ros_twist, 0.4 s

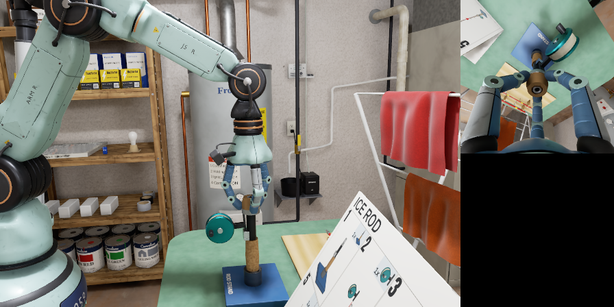R 484 -69 1080, -1 0 -100, -15 99 0, 30, tips 0 -22 146, 19 11 146, -21 13 146. Base. Camera 374 -742 1319, 11 98 -19, 99 -11 -4

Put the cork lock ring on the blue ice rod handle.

twist: {linear: {x: 0.001, y: 0.003, z: -0.001}, angular: {x: -0.01, y: -0.01, z: -1.91}}
gripper: {position: 0.015}
thumb: {thumb_x: 0.000, thumb_y: -0.005, thumb_z: 0.002}
index: {index_x: 0.003, index_y: 0.004, index_z: 0.003}
middle: {middle_x: -0.005, middle_y: 0.002, middle_z: 0.003}
cmd_vel: {linear: {x: 0.000, y: 0.000}, angular: {z: 0.000}}
